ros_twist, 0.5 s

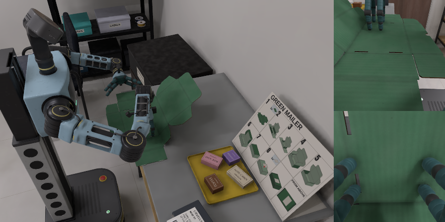R 415 -69 799, 0 0 -100, -1 100 0, 74, tips 19 -45 131, 19 45 131, -19 45 131, -19 -45 131. L 359 224 831, 3 -99 -14, -100 -3 0, 112, tips 19 95 113, 19 -95 113, -19 -94 113, -19 91 115. Base. Camera 239 -1083 1815, 20 72 -66, 96 -28 -2

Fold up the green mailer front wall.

right_twist: {linear: {x: 0.000, y: 0.000, z: -0.010}, angular: {x: 0.00, y: 0.00, z: 0.00}}
right_gripper: {position: 0.074}
right_thumb: {thumb_x: 0.000, thumb_y: 0.000, thumb_z: 0.000}
right_index: {index_x: 0.000, index_y: 0.000, index_z: 0.000}
right_middle: {middle_x: 0.000, middle_y: 0.000, middle_z: 0.000}
right_ring: {ring_x: 0.000, ring_y: 0.000, ring_z: 0.000}
left_twist: {linear: {x: -0.260, y: -0.008, z: -0.036}, angular: {x: -0.12, y: -0.01, z: -0.26}}
left_gripper: {position: 0.112}
left_thumb: {thumb_x: 0.000, thumb_y: 0.000, thumb_z: 0.000}
left_index: {index_x: 0.000, index_y: 0.000, index_z: 0.000}
left_middle: {middle_x: 0.000, middle_y: 0.000, middle_z: 0.000}
left_ring: {ring_x: 0.000, ring_y: 0.000, ring_z: 0.000}
cmd_vel: {linear: {x: 0.000, y: 0.000}, angular: {z: 0.000}}
